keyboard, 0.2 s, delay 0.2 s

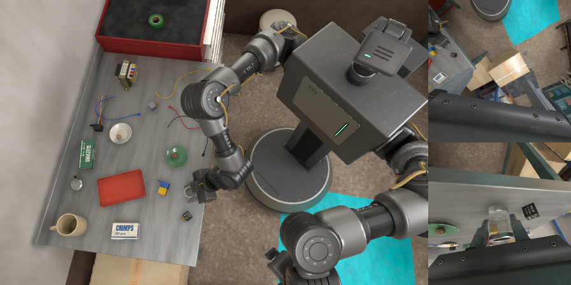R -109 1098 196, -60 79 -14, 24 0 -97, 43. L 149 745 -55, 0 100 0, 64 0 -77, 110. Base. Camera 1135, -2 94 34, 100 2 0

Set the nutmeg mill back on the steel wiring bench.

R> f1 x10
